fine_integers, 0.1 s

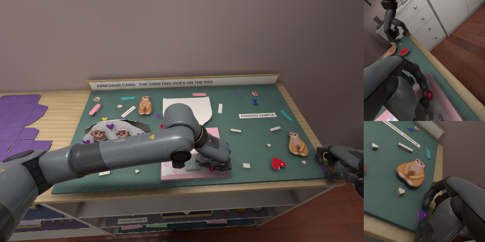R 367 -459 14, -1 0 -100, 99 -12 -1, 12, tips 18 26 107, 26 66 109, 6 44 75, -13 40 66. L 367 -98 33, 0 0 -100, 7 100 0, 4, tips 17 -31 108, 25 -58 110, 6 -45 65, -13 -42 58. Base. Camera 127 -1 555, 63 0 -78, -1 -100 0
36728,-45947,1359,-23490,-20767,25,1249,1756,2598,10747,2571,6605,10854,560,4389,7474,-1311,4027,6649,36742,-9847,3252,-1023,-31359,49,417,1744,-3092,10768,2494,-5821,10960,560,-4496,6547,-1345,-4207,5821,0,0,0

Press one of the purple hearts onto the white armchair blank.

36636,-45958,1043,-23497,-20765,38,1255,1738,2553,10741,2596,6532,10863,560,4391,7486,-1311,4024,6577,36734,-9855,3264,-1011,-31360,54,0,1846,-3495,10660,2498,-5357,10743,560,-4505,6548,-1324,-4136,5890,4,0,3
